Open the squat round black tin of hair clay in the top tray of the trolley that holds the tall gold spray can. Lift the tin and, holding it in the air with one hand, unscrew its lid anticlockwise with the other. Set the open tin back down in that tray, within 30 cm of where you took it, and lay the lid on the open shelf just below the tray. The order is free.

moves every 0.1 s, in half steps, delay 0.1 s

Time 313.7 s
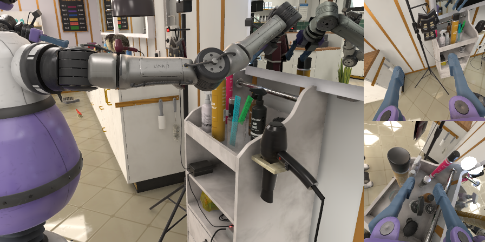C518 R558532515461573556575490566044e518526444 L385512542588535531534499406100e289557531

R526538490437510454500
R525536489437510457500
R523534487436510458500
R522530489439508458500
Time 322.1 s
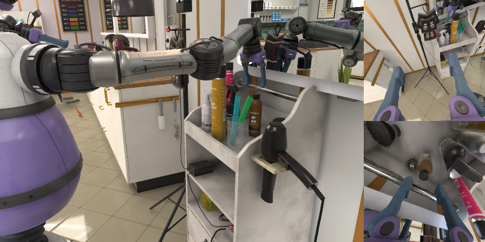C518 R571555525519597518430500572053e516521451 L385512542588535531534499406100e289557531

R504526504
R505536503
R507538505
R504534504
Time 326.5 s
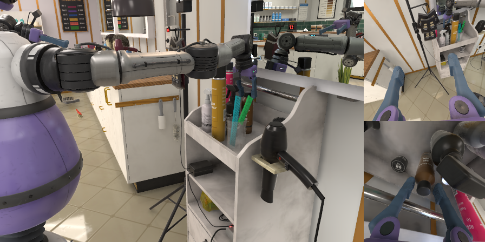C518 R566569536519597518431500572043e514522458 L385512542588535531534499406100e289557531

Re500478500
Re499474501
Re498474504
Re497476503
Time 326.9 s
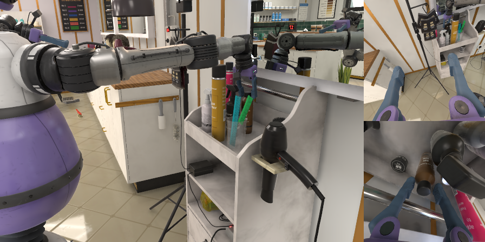C518 R566569536519597518431500572043e514516457 L385512542588535531534499406100e289557531

Re497478503
Re496476504
Re494476505
Re493476507
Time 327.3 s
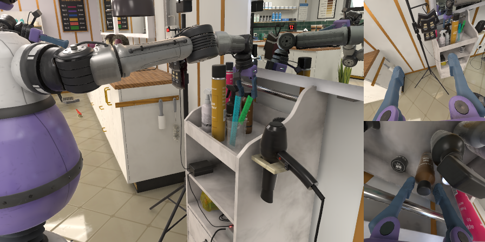C518 R566569536519597518430500572043e513511458 L385512542588535531534499406100e289557531

Re492476509
Re491476511
hold
hold
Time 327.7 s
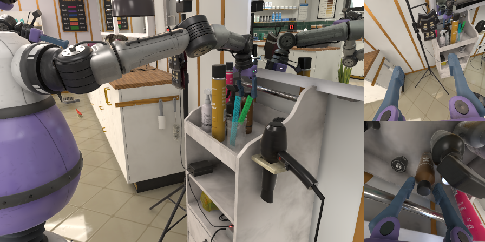C518 R566569536519597518430500572043e511506460 L385512542588535531534499406100e289557531

hold
R500484500500502500513
R500466497500502500525
R502456490500506500500e502488485
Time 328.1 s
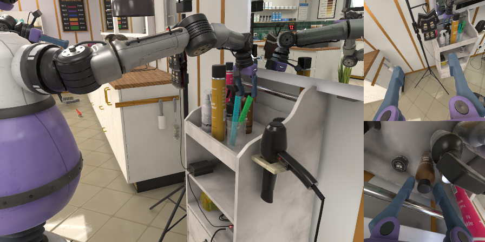C518 R566566536519597518431500572048e511505460 L385512542588535531534499406100e289557531

R506458476500512500500e510492472
R518474454501524499500e520498450
R526494434503534497500e528508435
R529512431502534496500e525518435
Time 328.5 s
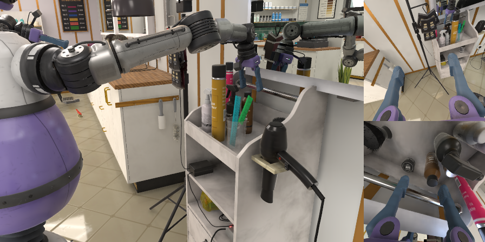C518 R569559528522596516442500581068e513503453 L385512542588535531534499406100e289557531

R527524443502530496500e519526449
R526530466503520495500e512522468
R525534486503508495500
R524534503502500493500
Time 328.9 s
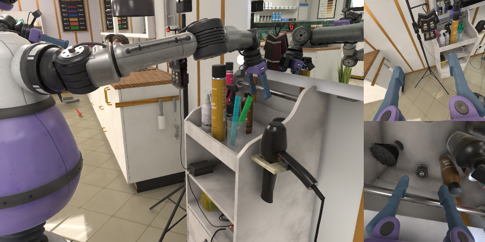C518 R575564518528595514458500591068e518507442 L385512542588535531534499406100e289557531

R525534513502496493500
R524534518503492492500
R524534518505488493500
R523534517506486492500
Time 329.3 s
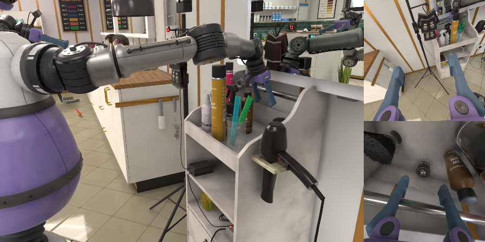C518 R580572520533593517454500589068e517511445 L385512542588535531534499406100e289557531

R519536515506482489500
R511538509506478489500
R505542503506476492500
R502542496506476492500
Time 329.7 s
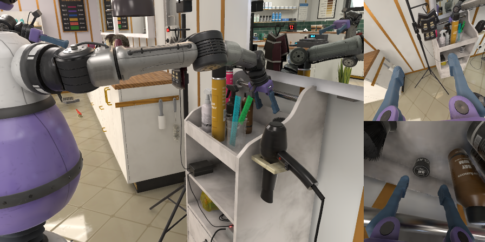C518 R583580523536590526442500581068e518515445 L385512542588535531534499406100e289557531

R497542494506476492500
R497538494506480495500
R499532496503488497500
R500518497501494499500
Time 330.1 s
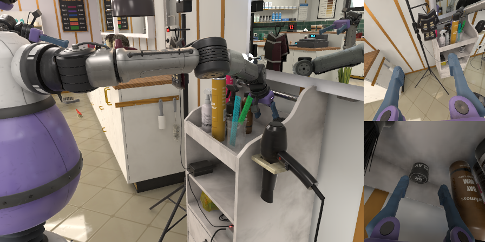C518 R583589522535587535429500571068e519519440 L385512542588535531534499406100e289557531

hold
hold
hold
R496514501494498505506
R496526501492498509500
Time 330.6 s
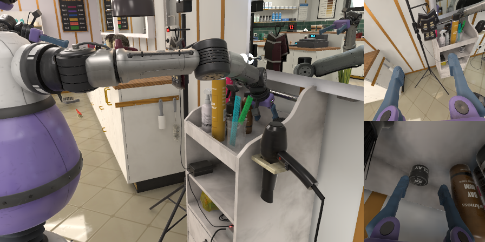C518 R583591522535586536428500570068e519520439 L385512542588535531534499406100e289557531

R504532504494508508500
R512530505496518504500
R519524507499526501500
R525518507499532499500
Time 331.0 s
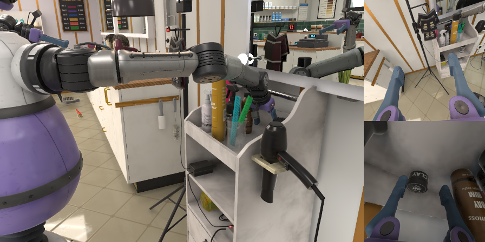C518 R584597523532590530432500574074e518523447 L385512542588535531534499406100e289557531

R525512507502534496500
R522508507502532496500
R518506505502526496500
R512504505502518496500
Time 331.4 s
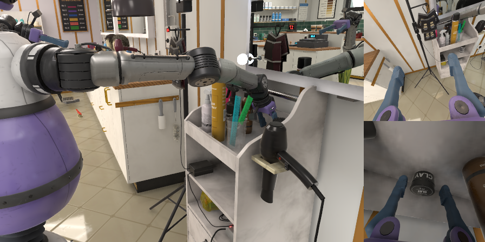C518 R589600524540589522452500588074e514528457 L385512542588535531534499406100e289557531

R510502502500512497500
R507502502500510500500
hold
hold
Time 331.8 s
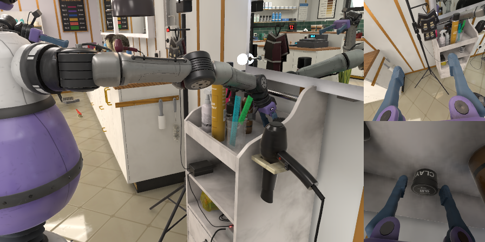C518 R592601525543588518462500593074e511531463 L385512542588535531534499406100e289557531

hold
R500500500501500499460
R501500501501500499460
R503498500500500500460
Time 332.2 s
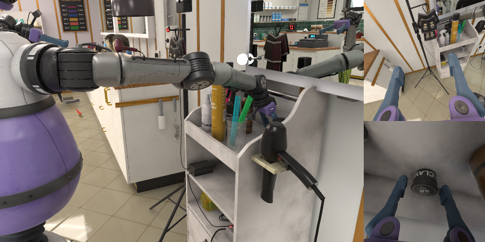C518 R592601525543588518463500593074e511531463 L385512542588535531534499406100e289557531

R500500500500500500460
R500500500500500500490
R500500500500500500490
R500500500500500500490
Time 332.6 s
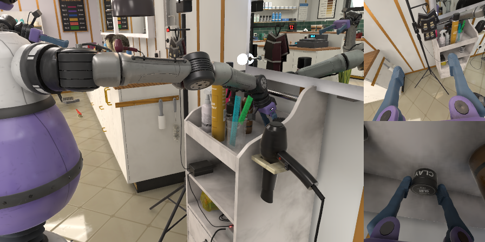C518 R592601525544588518463500593058e511531463 L385512542588535531534499406100e289557531

hold
hold
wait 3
R493498498499490501500
R482494495497476503500
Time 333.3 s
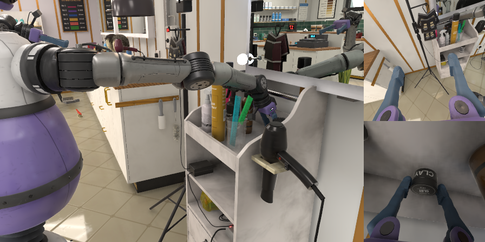C518 R592601525543588518462500592058e511531463 L385512542588535531534499406100e289557531

R476490492498466504500
R472486490498460504500
R469480490498460504500
R471476491500464503500e517472450
